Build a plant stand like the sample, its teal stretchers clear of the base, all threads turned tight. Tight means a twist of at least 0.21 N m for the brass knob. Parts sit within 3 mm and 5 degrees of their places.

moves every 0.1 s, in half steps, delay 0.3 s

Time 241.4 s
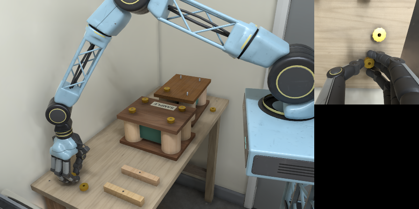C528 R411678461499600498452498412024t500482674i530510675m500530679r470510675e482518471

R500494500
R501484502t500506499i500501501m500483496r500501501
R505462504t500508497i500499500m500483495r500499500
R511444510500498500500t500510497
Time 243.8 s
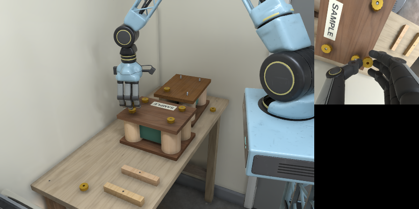C528 R472628516500600498488498401025t500478676i530514677m500526679r470515677e547472499

R589500578499486498500m500490497
R588500579500484500500t500506498i500499500m500489497
R589500578500484500500t500508497m500488496r500499500
R588500576500484500500t500509497i500498500r500498500
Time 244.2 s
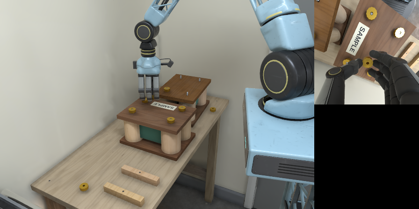C528 R491628532500600498499498400025t500478676i530516677m500526679r470517677e561471506

R588500576500486500500
R588500576500486500500
R583504570502486499500
R571512558502488499500t500507498m500489497
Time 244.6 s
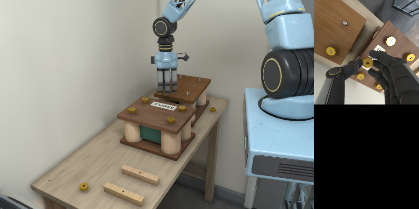C528 R509628548500600498511498401024t500478676i530515677m500526679r470515677e575472511

R551518540502492499500t500506498i500501500r500501500
R534522526500496500500m500490497
R519520512
R509514504t500505498i500501500m500489496
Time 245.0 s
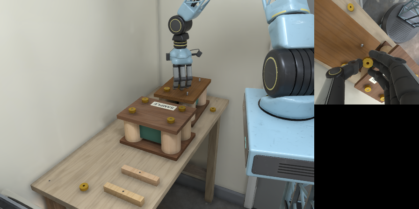C528 R524630561500600498519498402025t500478676i530514677m500526679r470515677e584475516

R502506499t500506498
Rm500488496
R500500500t500508498i500499500
Rt500509498m500488497r500499500
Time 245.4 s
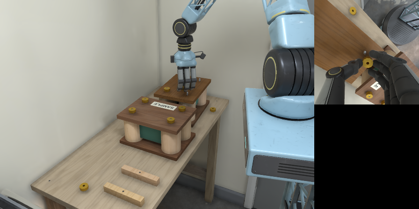C528 R526633563500600498519498402025t500477676i530515677m500526679r470516677e585476518

R502500499t500509497
R506500503
R515502510t500507498m500489497
R522504515t500505498i500501500r500501500
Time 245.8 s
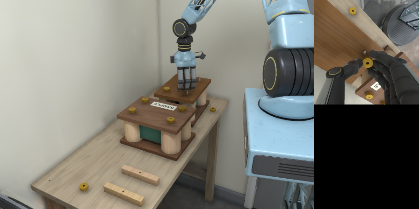C528 R526633563500600498519498402025t500478676i530515677m500526679r470515677e585476518

R522506515t500504499m500490497
R515508510i500502500r500502500
R506510506t500504499
R499510503m500489497
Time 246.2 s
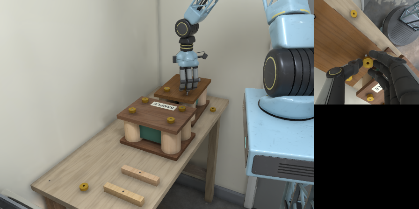C528 R530634565500600498519498402025t500478676i530515677m500526679r470516677e587477519

R497510499t500505498
R499510498t500506498i500499500m500489497r500499500
R499508498t500507498
R500506500m500489497
